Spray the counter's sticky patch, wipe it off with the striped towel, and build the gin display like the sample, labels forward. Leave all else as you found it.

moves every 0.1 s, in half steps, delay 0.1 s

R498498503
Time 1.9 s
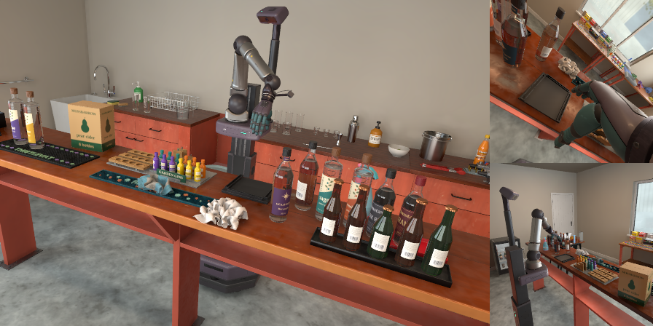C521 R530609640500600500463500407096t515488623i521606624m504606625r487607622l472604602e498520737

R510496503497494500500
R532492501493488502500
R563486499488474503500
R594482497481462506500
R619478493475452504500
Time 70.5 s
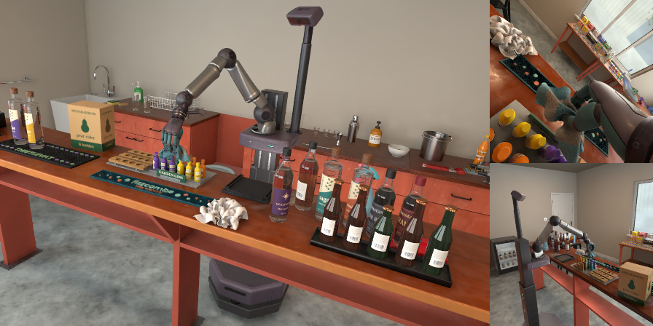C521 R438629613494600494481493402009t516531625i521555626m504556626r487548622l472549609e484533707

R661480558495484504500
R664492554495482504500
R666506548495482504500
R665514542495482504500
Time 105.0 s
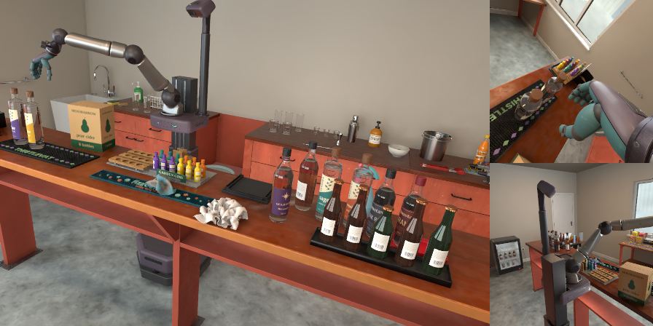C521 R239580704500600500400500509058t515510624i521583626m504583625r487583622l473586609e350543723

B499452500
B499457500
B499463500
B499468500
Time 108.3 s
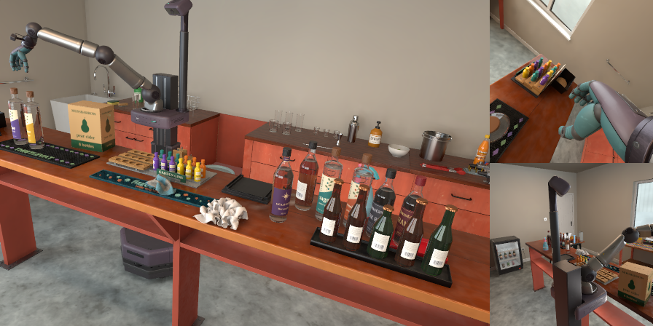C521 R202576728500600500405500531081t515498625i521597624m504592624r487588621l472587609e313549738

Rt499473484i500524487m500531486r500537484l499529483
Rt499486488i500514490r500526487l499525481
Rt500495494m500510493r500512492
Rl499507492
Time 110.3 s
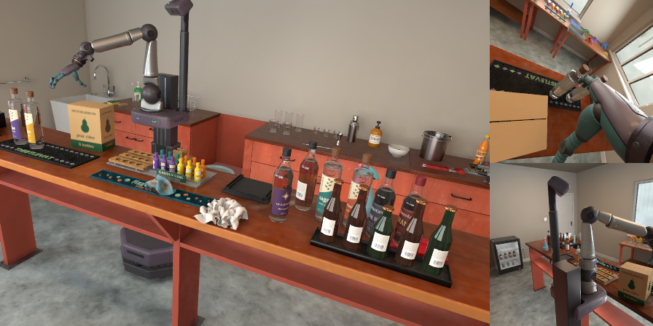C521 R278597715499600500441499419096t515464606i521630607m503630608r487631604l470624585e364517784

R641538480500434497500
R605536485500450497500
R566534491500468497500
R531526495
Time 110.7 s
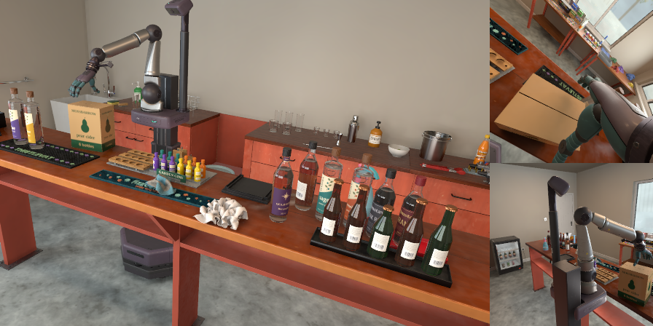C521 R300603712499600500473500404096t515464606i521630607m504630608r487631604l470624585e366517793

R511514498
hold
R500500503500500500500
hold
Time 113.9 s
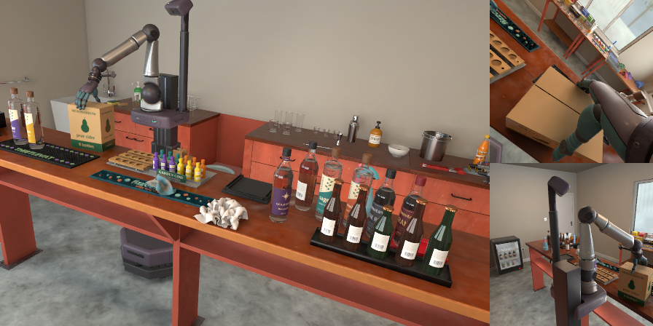C521 R301615711500600500476500403096t515473615i521618618m504617620r487618615l472611598e364517783

R500500503t500500499m500494503r500494504l500493505
Rt500500499i500498500m500499500r500493504
Rt500503501i500494503m500498500r500498501l500499501
Rt500508504i500493504m500498500r500497501
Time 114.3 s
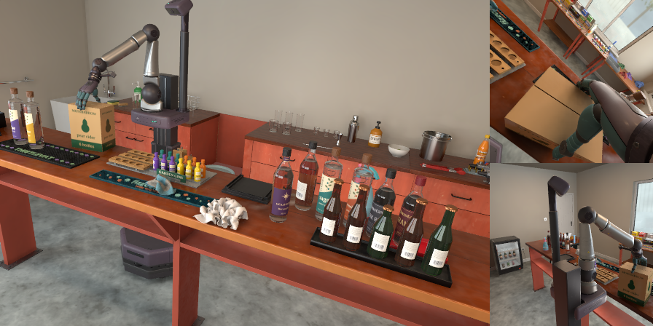C521 R301615711500600500477500403096t516475615i521616618m504615621r487614619l472605602e364517784

R498500503t499507504m501497501
R487500508498502499500m501496501
R474500515t497504501r501496501
R457500521
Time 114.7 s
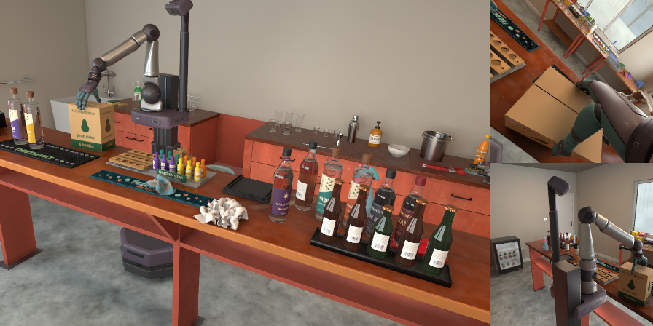C521 R300615712500600500476500403096t517478617i522617618m504615621r487614618l472606601e364517782

R447500525
R441502526
R439502525t495502500r500497501
R439500525e481508441
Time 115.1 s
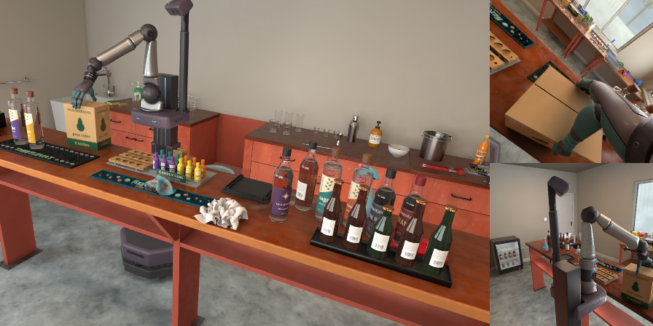C521 R291615715500600500476500403096t517479618i522617618m504615621r488615618l472606601e362517775

R439500525e478510439
R439502525
R439502525
R440502528
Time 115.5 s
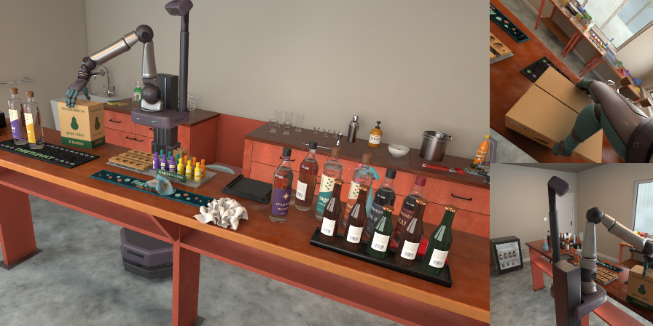C521 R281615719500600500476500403096t516479617i522617618m504615621r488615618l472606601e358519766

R440502528
R440502528t496500500m500495501
R439502525
R439502525
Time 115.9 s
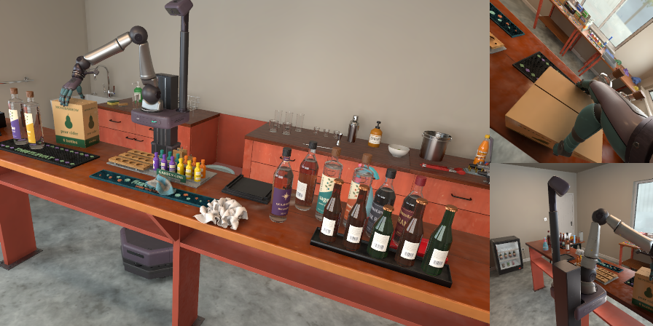C521 R272615723500600500476500403096t515478617i522617618m504615621r488615618l472606601e351521759

R441502526i500492503
R441502526
R441502526
R441502526e450524470
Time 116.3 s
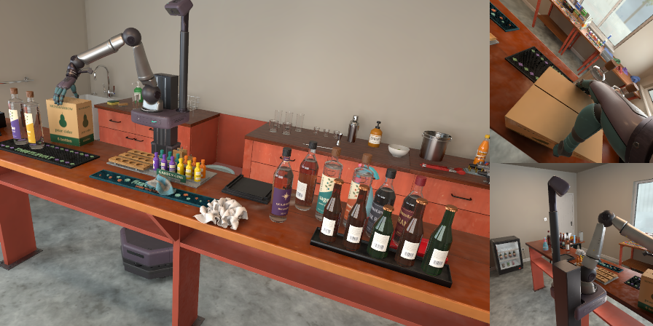C521 R262615727500600500476500403096t515478617i522616618m504615621r488615618l472606601e343524754

R441502526
R441502526
R441502526
R441502526t498502500m500494502
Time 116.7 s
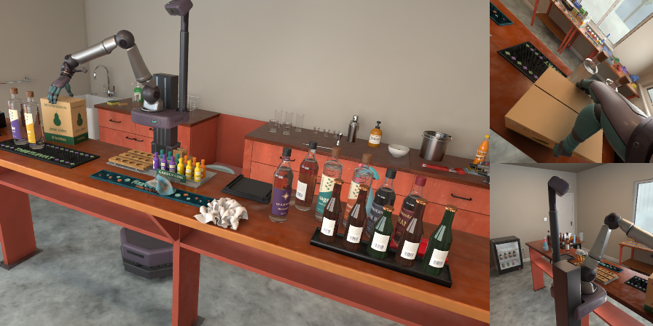C521 R252615731500600500476500403096t515478617i522616618m504615621r488615618l472606601e335528750

R441502526
R447502525
R455502521
R469502515
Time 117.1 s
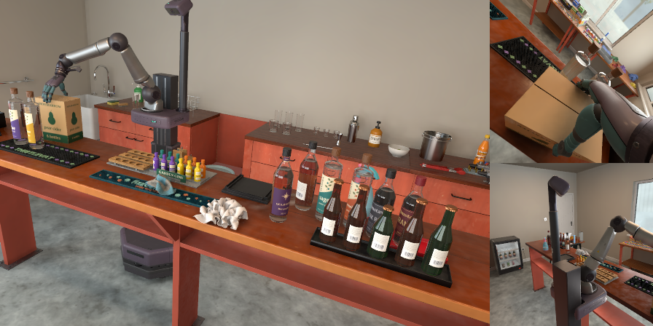C521 R243615735500600500476500403096t516478617i522616618m504614621r488615618l472606601e327532749

hold
hold
hold
hold
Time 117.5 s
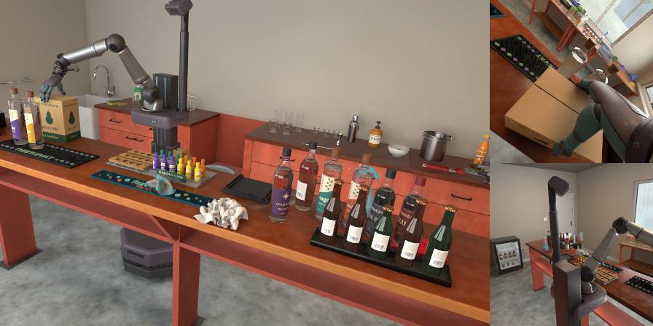C521 R241615736500600500476500403096t516478617i522616618m504614621r488615618l472606601e325533749

R518502496
R534502488e530488497
R554502480e546480499
R565502476e554476500
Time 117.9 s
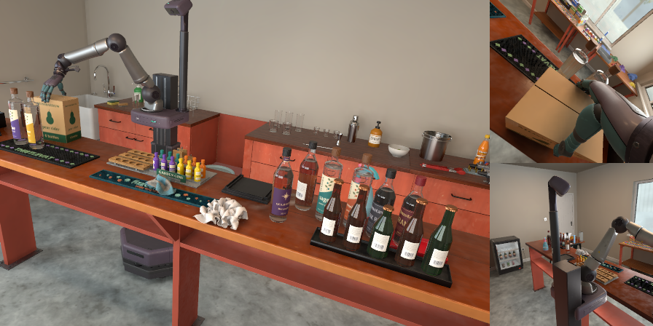C521 R244615734500600500475500403096t514478617i521616618m504615621r487615618l472606601e328532749

R570500472
R572502473
R572502473
R572502473
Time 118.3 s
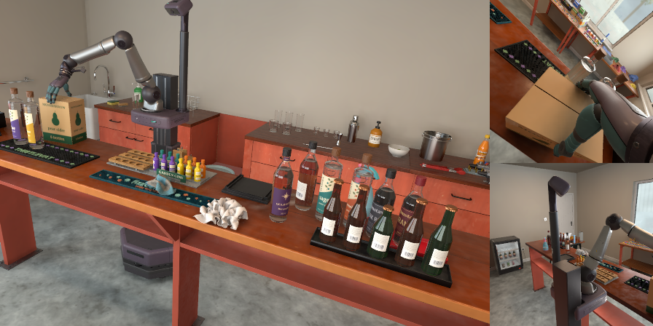C521 R255615730500600500475500403096t514478617i521616618m504615621r487615618l472606601e338527751

R572500473
R572500473
R572500473
R570502472t500501500m500494501r501496501
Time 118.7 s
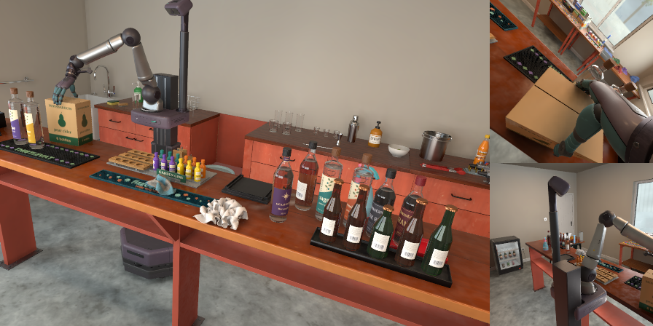C521 R266615726500600500475500403096t514478617i521616618m504615621r487615618l472606601e347523756

R569502474
R569502474e549482538
R568500475e546484542
R569500474r501498501
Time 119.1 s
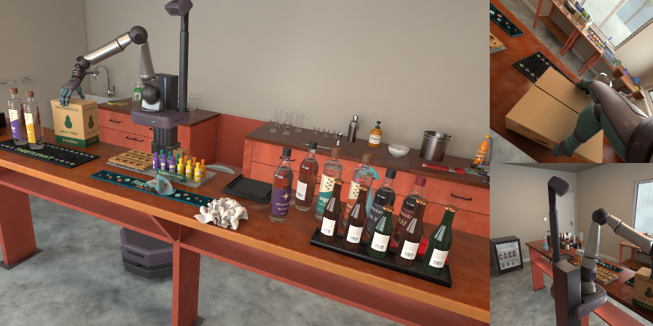C521 R276615721500600500475500403096t515477616i521616618m504614621r488614617l472606601e355520762

R569500474
R569502474
R568502475
R568500475
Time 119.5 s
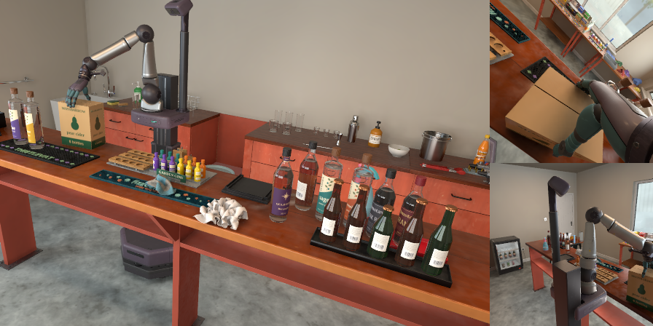C521 R287615717500600500475500403096t515477616i521616618m504614621r488615617l472606601e361518771

R568500475
R568500475
R561500478
R551500481
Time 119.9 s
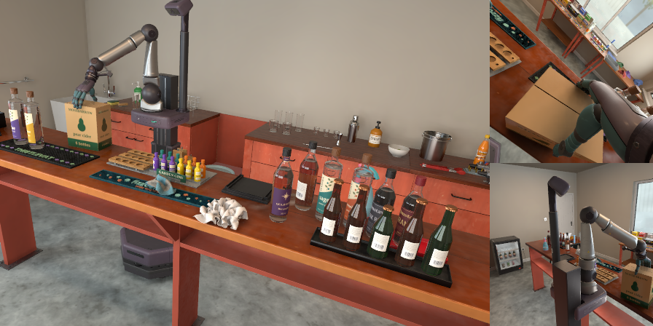C521 R298615713500600500476500403096t515477616i522616618m504614621r488615617l472606601e364517782

R534502488
hold
hold
Rt498502501r500496501
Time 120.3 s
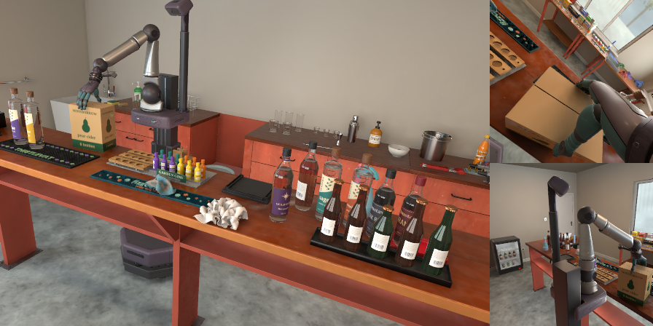C521 R302615711500600500476500403096t515477616i522616618m504614621r488615617l472606601e364517785

hold
hold
R499498502t496501500i500496502m500497501r500499501
R499496502t498500500i500500501m501500500r500501500
R499482502t500498498i500502498m500502498r500502499l500502498
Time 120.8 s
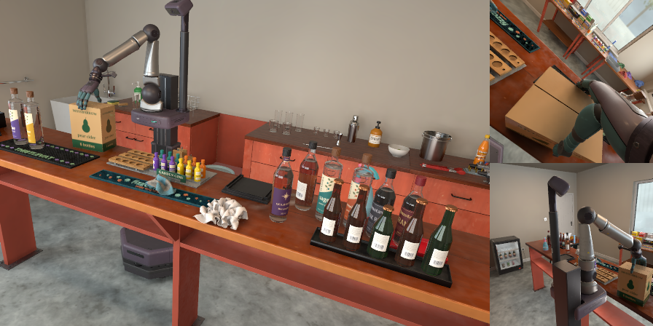C521 R302615711500600500476500403096t515477617i522617618m504615621r488615617l472606601e364517785

R499468502t502495497i500503497m500504497r500504497l500504497
R499456502t501491494i500509492m500512490r500511491l499514488
R500454503t500488489i500513489m500513489r500514488l498517484
R500466503t499492493i500509492m500511490
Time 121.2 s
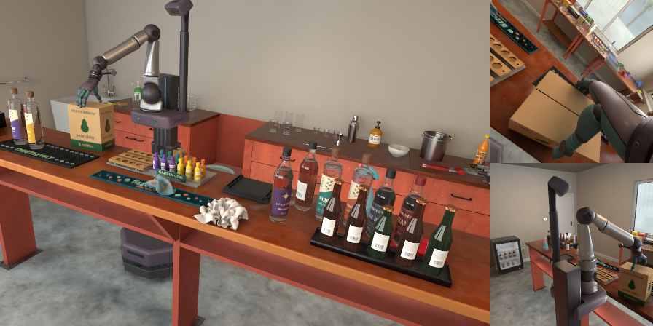C521 R302610711500600500476500403096t516470613i522623613m504623615r488622612l472614595e365517790

Rt499496495m500505495
Rm500502499l499504496
Ri499500500
Rl499504496
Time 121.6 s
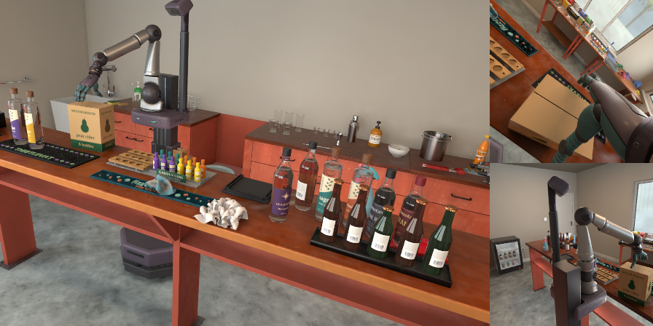C521 R302607711500600500476500403096t515464606i522630607m504631608r488631604l470623587e365517792

hold
Rt500500501i500499502
Rt500505505i500494506m500496503r500499501
Rt503511511i500487512m500490509r500493507l500498503
Rt502518514i500481514m500483513r500489510l501491509
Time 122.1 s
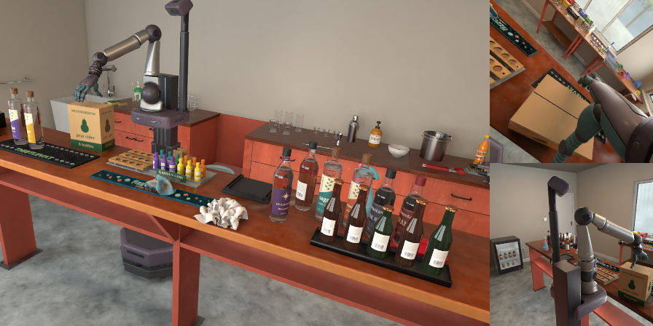C521 R302607711500600500476500403096t515466609i521627610m504629610r488630605l470624585e365517792

Rt501519512i500482511m500481513r500479515l501487512
Rt501514507i500487507m500485509r500484511l502485513
Rt498508503r500488507l501489509
Rm500496502r500495503l501494505
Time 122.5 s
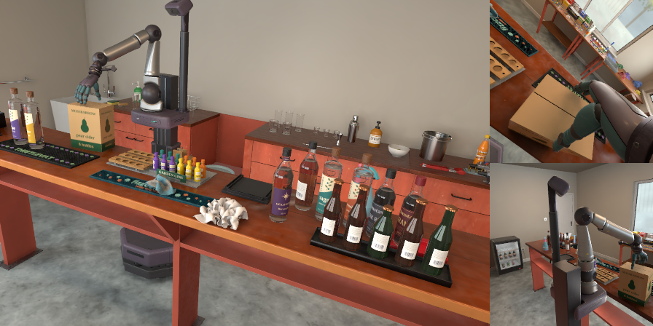C521 R302607711500600500476500403096t517486622i521607623m504609624r488611620l471610598e365517791

Rr500497501l500496503
R510494497500498500500t499512501i500484501m500487500r500487500l501490506
R524484491500494500500m500488500
R549470477500486500500t500514501i500487501m500489500r500489500l500492504
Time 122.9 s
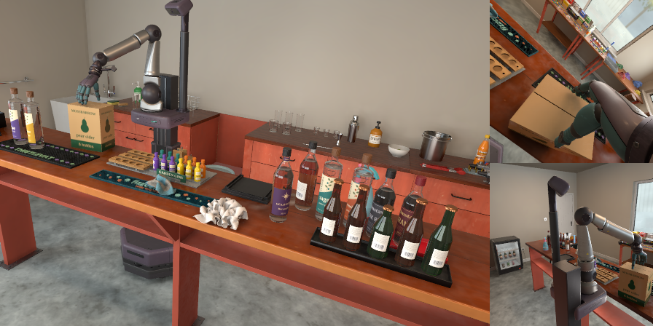C521 R303607711500600500476500403090t515494624i521597626m504600625r488601622l472601604e365517793

R578458465500476500500t500512500i500489500m500488500r500488500l500493503
R603460451500468500500t500512500i500488500m500488500r500488500l500493503
R624478442500464500500t500511500m500488500r500488500l500489502
R632506438500462500500t500510500m500490500r500490500l500487501
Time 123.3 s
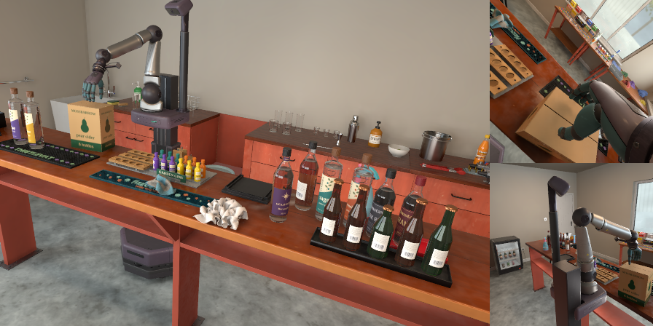C521 R315601705500600500489500401059t515509624i521581625m504585625r488586622l472591609e365518798

R636532436500460500500t500503500i500497500m500495500r500495500
R632552438500460500500t500502500m500496500r500496500l500496500
R629564439498460499500t500499500i500499500m500499500l500499500
R627572442498462499500t500505500i500497500m500498500
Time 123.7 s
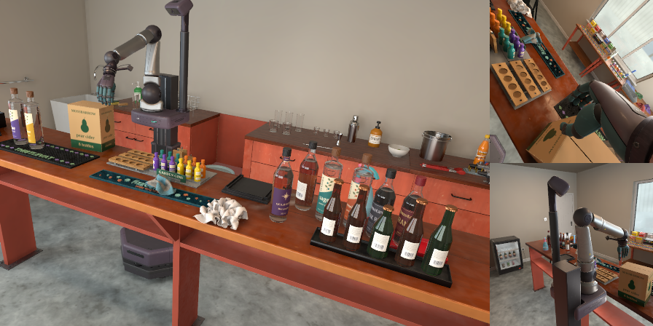C521 R337606694500600500512500401048t515515624i521577625m504578625r488578622l472580609e363517793

R623576444498464499500t500501500i500499500
R617578445500466500500t500506499i500496499m500498499
R611576450500468500500t500499500i500501500m499500500
R596568457498472499500t500499500m500501500
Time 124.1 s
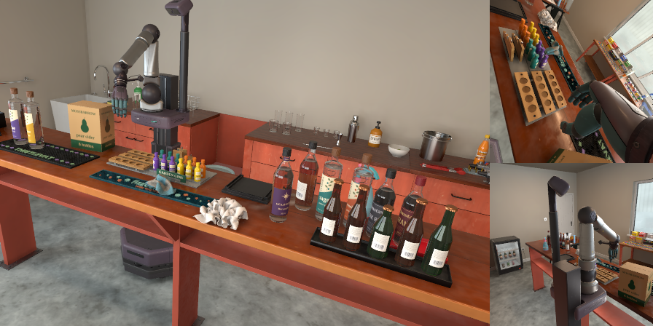C521 R358618684500600500532500405042t515518624i521575625m504576625r488578622l473579609e365517778

R576554467498476499500m500501500
R549534477498484499500
R525516489
hold
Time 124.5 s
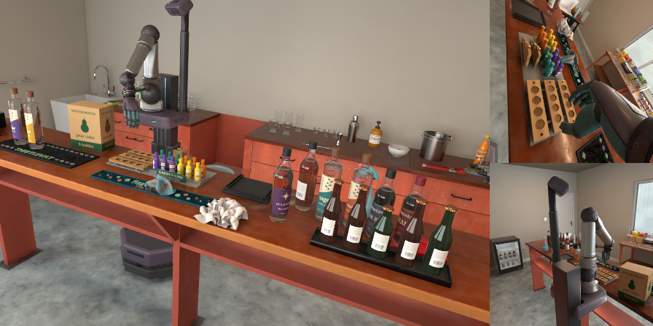C521 R370627678500600500544500410045t515517624i521577625m504577625r488578622l473579609e367518768

hold
hold
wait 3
R496498505
hold
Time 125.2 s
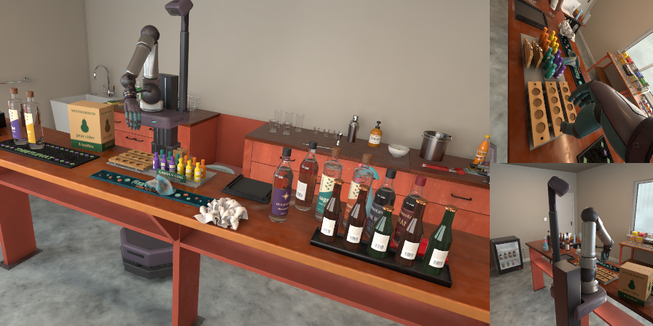C521 R371627678500600500544500410045t515517624i521577625m504577625r488578622l473579609e367518767

hold
hold
hold
B500502500
B500510500
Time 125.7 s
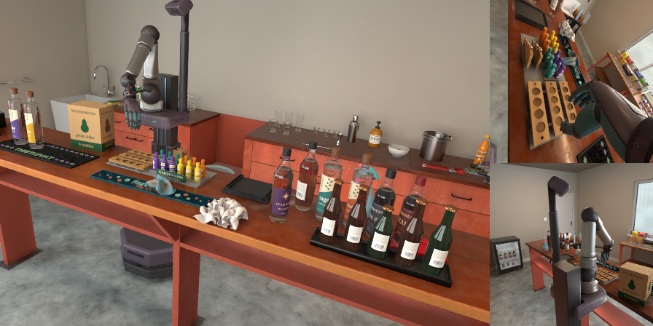C521 R370627678500600500544500410045t515517624i521577625m504577625r488578622l473579609e367518768

B500522500
B501535500
B501545500
B501554500
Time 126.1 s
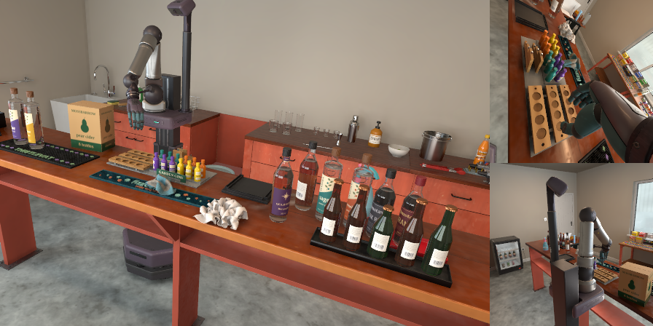C521 R379627675500600500544499410045t515517624i521577625m504577625r488578622l473579609e378518763

B500560500
B501563500
B501564500
B501564500
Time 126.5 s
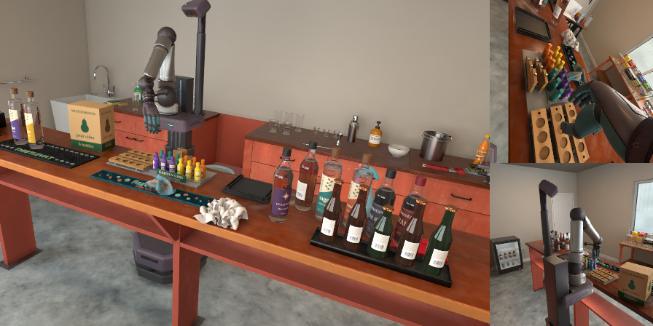C521 R403627665500600500544500410045t515517624i521577625m504577625r488578622l473579609e402518753

B500561500
B500555500
B500547500
B501538500
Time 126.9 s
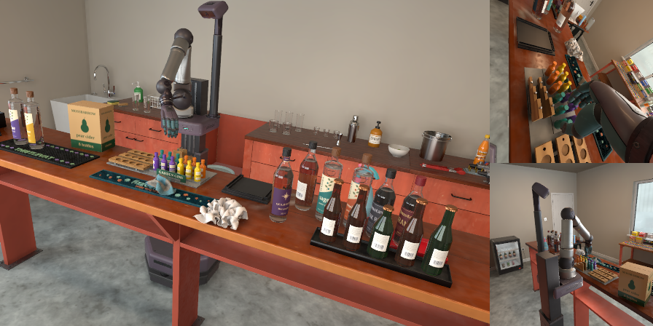C521 R426627655500600500544500410045t515517624i521577625m504577625r488578622l473579609e424518744

B501527500
B500515500
hold
hold
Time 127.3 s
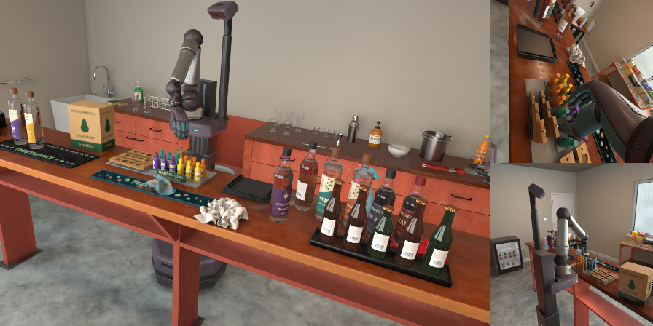C521 R435627651500600500544500410045t515517624i521577625m504577625r488578622l473579609e431518741

hold
hold
hold
hold
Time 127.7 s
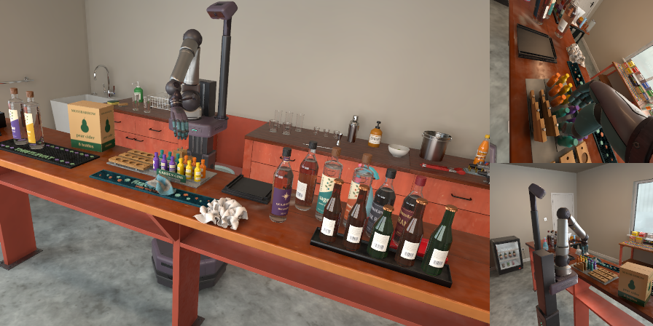C521 R434627652500600500544500410045t515517624i521577625m504577625r488578622l473579609e431518741

hold
hold
R516502495500494500500
R540508482500488500500
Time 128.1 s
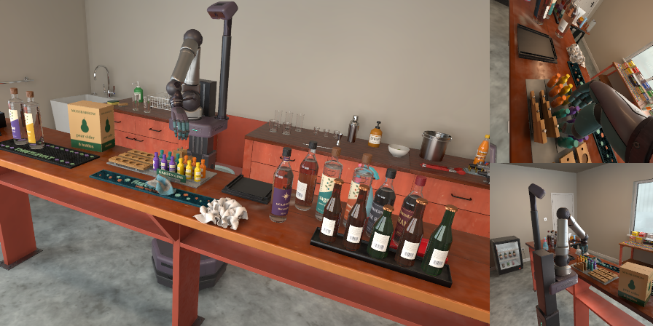C521 R435627652500600500545500411045t515517624i521577625m504577625r488577622l473579609e431518741

R572516466500478500500
R597522452500470500500
R619528443500464500500
R631532437498460499500
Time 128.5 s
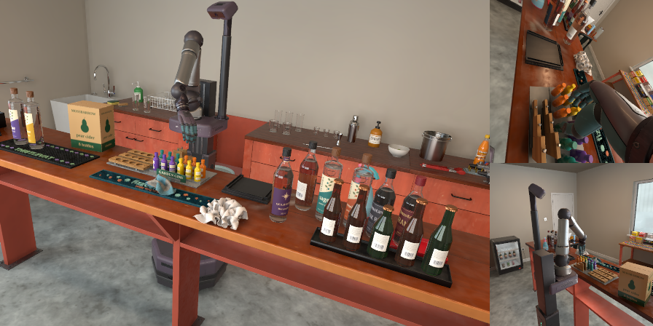C521 R449631644500600500558500418045t515517624i521577625m504577625r488577622l473579609e434521731

R636536436498460499500
R636538436498460499500e547548406
R636540436498460499500
R633542437498460499500
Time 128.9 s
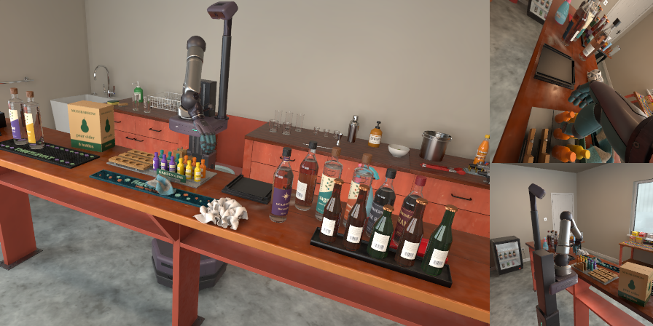C521 R471637633500600500575500433045t515517624i521577625m504577625r488577622l473579609e441528716

R633544437498458499500
R628544438500460500500
R615540445500464500500e556578424
R595536455498472499500e549570440
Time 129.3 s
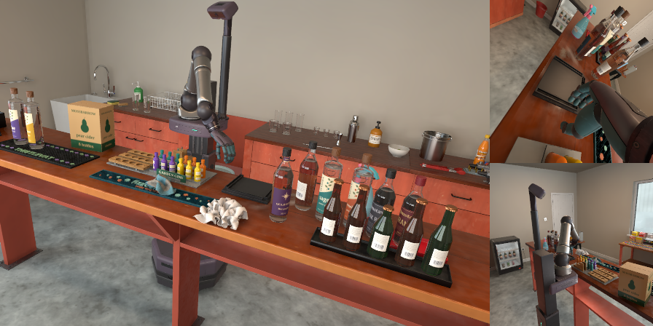C521 R493644622499600501588501452045t515517624i521577625m504577625r488577622l473579609e449540701

R563534472498480499500
R535532486
R514524495
hold
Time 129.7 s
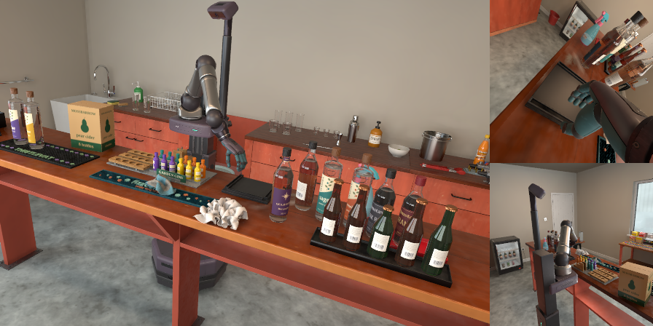C521 R501650619500600500592501460045t515517624i521577625m504577625r488577622l473579609e454547695

hold
hold
hold
R499516502
R497534500
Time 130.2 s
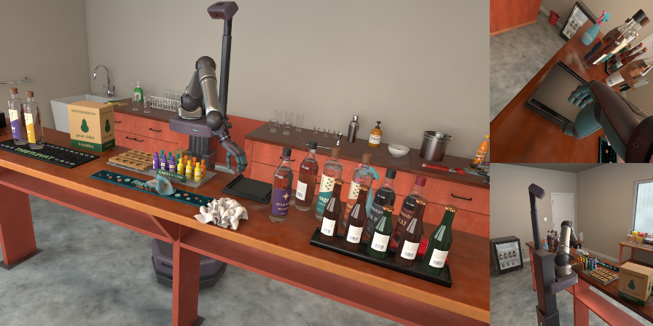C521 R501651618500600500592500460045t515517624i521577625m504577625r488577622l473579609e454548695

R497554500
R496564499
R496564502
R497556500
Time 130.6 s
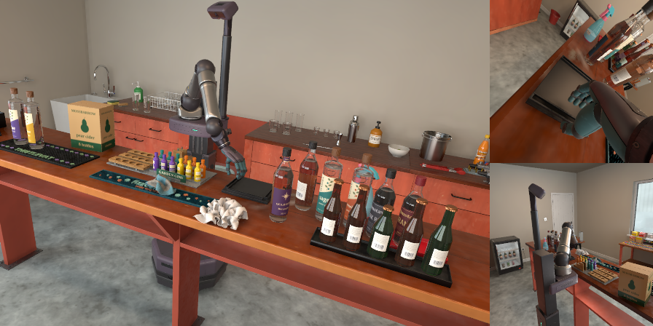C521 R501661618500600500592500460045t515517624i521577625m504577625r488577622l473579609e453553690

R500536503
hold
hold
hold
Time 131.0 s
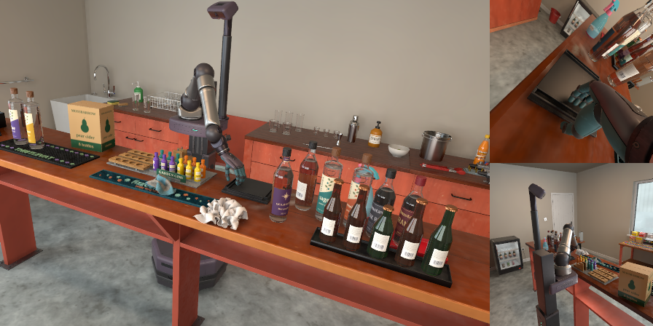C521 R501666618500600500592500460045t515517624i521577625m504577625r488577622l473579609e453555688

Rt500505500i500495500m500496500r500495500l500495500
hold
Rt500505500m500496500r500495500l500495500
Rt500504500i500495500m500496500r500495500l500495500
Rt500504500i500495500m500496500r500495500l500495500
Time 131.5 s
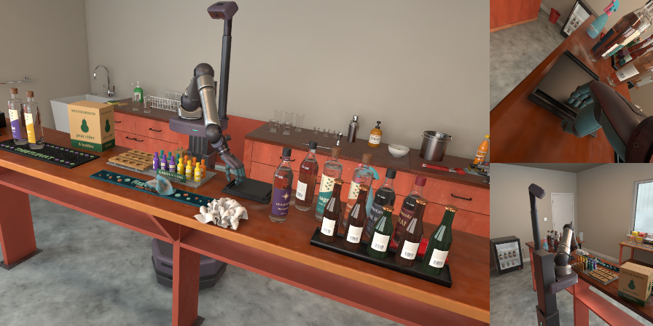C521 R501666618500600500592500460036t515521624i521573625m504573625r488572622l473574609e453555688

Rt500504500i500495500m500496500r500495500l500495500
Rt500504500i500494500m500496500r500495500l500495500
Rt500504500i500494500m500496500r500495500l500495500
Rt500504500i500493500m500496501r500495500l500495500
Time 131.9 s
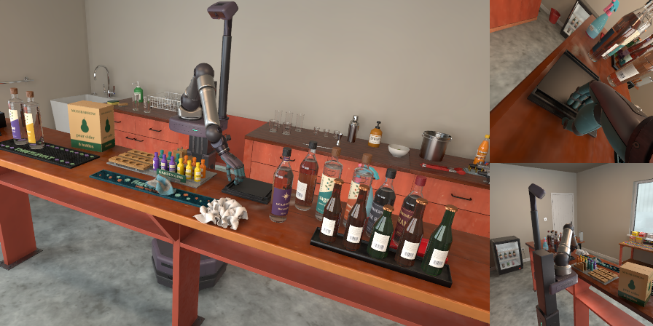C521 R501666618500600500592500460027t515526624i521569626m504568625r488566622l473568609e453555688

Rt500505500i500493499m500496500r500495500l500495500
Rt500505500i500492499m500495500r500495500l500495500
Rt500505500i500493500m500494500r500499500l500495500
Rt500500499i500499500l500495500
